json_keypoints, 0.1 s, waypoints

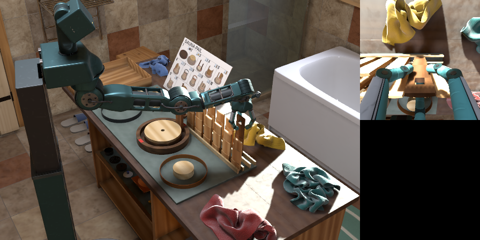R 707 13 1012, 7 2 -100, -24 -97 -3, 33, tips 0 -25 152, 22 12 152, -21 12 153. Base. Camera -20 -1516 2184, 23 79 -56, 96 -29 -1
{"arm": {"points": [699.1, 11.4, 1131.7, 713.8, 38.8, 1012.8, 701.1, -12.4, 1011.2], "thumb": [0.0, -25.4, 152.4], "index": [21.6, 12.5, 152.5], "middle": [-20.5, 11.8, 152.9]}, "base": [0.0, 0.0, 0.000]}

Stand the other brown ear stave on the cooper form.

{"arm": {"points": [699.1, 11.4, 1127.6, 712.8, 34.3, 1008.6, 702.3, -8.0, 1007.2], "thumb": [0.0, -20.4, 152.3], "index": [17.6, 9.5, 152.5], "middle": [-15.5, 8.8, 152.9]}}
